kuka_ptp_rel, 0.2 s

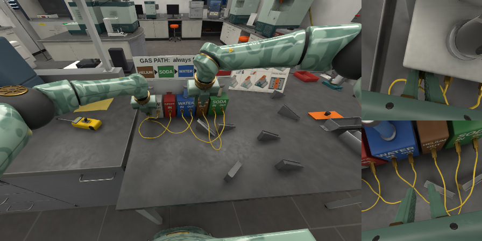R joints 118 25 -114 93 -111 81 -136, 557 -122 168, 30 -2 -95, -1 -100 2, 22. L joints 96 17 -107 65 105 -75 71, 636 125 58, 29 -1 -96, -1 -100 0, 11. Torso joints 355. Base. Camera 139 -6 493, 70 -6 -71, -8 -100 0

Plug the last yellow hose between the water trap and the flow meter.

R: PTP_REL {A1 0.22, A2 0.12, A3 0.02, A4 0.53, A5 -0.14, A6 0.08, A7 0.38}
L: PTP_REL {A1 0.46, A2 0.97, A3 0.18, A4 1.92, A5 1.43, A6 -1.29, A7 0.43}
L: GRIP(0.0)
SET_base({forward 0.5, left -0.1, turn_left -0.06})
